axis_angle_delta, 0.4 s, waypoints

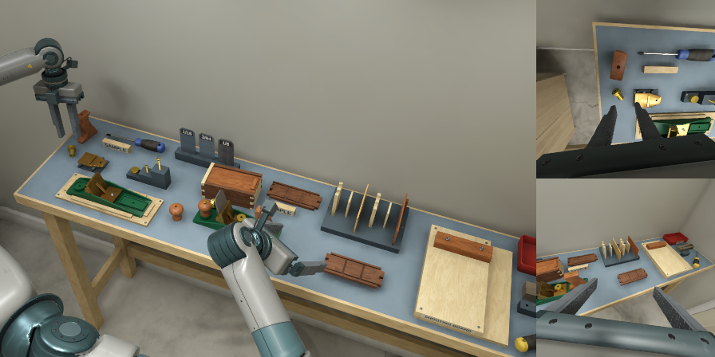R 565 -414 237, 73 -15 -67, -21 -98 0, 128. L 587 432 95, -12 -14 -98, 43 -90 7, 41. Base. Camera -80 -747 1200, 58 38 -72, 59 -81 4

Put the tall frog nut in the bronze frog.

right position: 0.0 0.0 0.0; rotation: 0.49 0.31 0.82 0.4
left position: 0.9 2.4 -1.3; rotation: -0.02 0.28 0.96 19.4
base: 0.0 0.0 0.0
